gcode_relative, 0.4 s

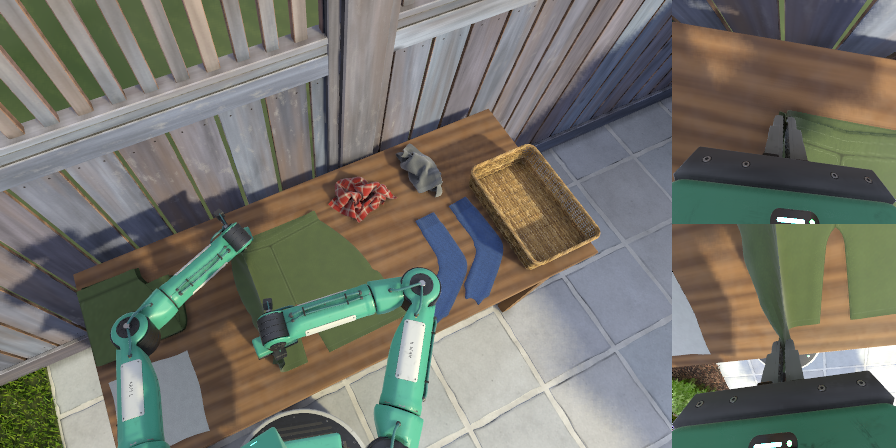R 392 -16 978, -4 8 -100, 28 -95 -9, 5. L 792 103 873, 38 20 -90, 30 -95 -8, 5. Base. Camera 121 -133 2326, 43 -7 -90, -15 -99 1

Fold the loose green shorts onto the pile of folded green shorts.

T1 G91 G1 X0.7 Y-2.4 Z-0.3 A0.1 B0.1 C0.0 S4.2
T2 G91 G1 X0.8 Y-2.4 Z-0.3 A0.1 B0.1 C0.0 S2.6
M100 (base) 28.1 -90.3 0.0
